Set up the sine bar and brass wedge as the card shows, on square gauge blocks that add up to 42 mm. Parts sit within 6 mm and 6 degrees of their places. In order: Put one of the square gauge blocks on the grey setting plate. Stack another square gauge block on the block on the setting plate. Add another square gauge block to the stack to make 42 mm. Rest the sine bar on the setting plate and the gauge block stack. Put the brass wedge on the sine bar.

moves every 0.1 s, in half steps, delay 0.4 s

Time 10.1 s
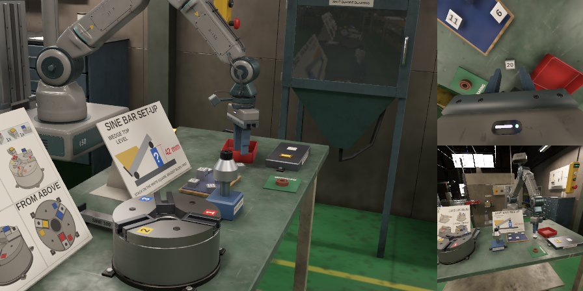C517 R519616614500600500461500592037e455499634

R500512500
hold
hold
hold
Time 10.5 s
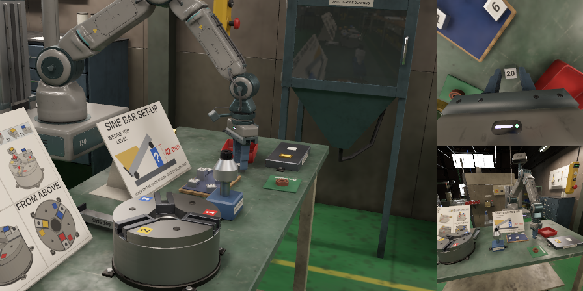C517 R519627613500600500461500592037e461505633

R500500500
R500500500500502500463
hold
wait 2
R500488500
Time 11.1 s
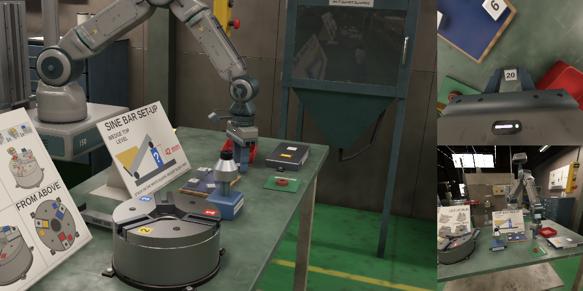C517 R519627613500600500461500592037e461505633

R500468500
R508442509498506499500
R523422521500518500500
R543422540500528500500
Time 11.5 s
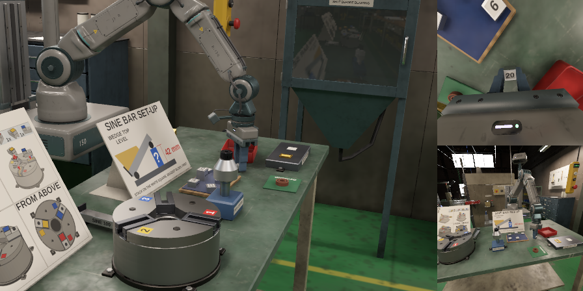C517 R519627613500600500462500592023e461506633

R559438555500534500500
R570460566500538500500e521524556
R577476571500538500500
R579488573500538500500
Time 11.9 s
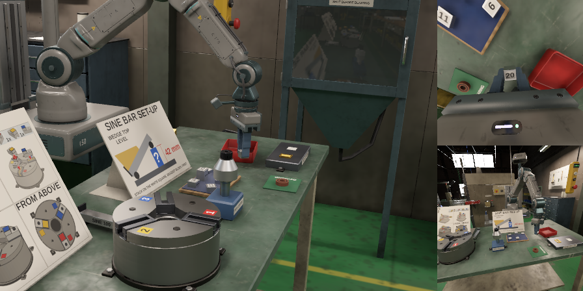C517 R523613617500600500472500596023e457500637

R581498574500538500500
R581506574500538500500
R581514574498538499500
R573522569501536498500
